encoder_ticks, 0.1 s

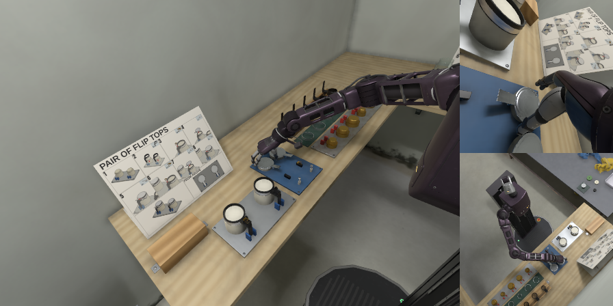R joints 60 34 -88 75 69 -30 -16, 572 -85 840, 17 -7 -98, 54 84 3, 81, tips 13 -8 104, 20 87 105, 5 86 105, -8 34 56, -18 33 50. Torso joints 738. Base. Camera 150 488 1512, 56 -51 -65, -74 -66 -12
2734,2430,1046,2896,2838,1709,1862,81,13,-8,104,20,87,105,5,86,105,-8,34,56,-18,33,50,738,0,0,2048

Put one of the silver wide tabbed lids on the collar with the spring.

2721,2418,1045,2868,2848,1726,1839,81,13,-8,104,20,87,105,5,86,105,-8,34,56,-17,33,50,738,0,0,2048
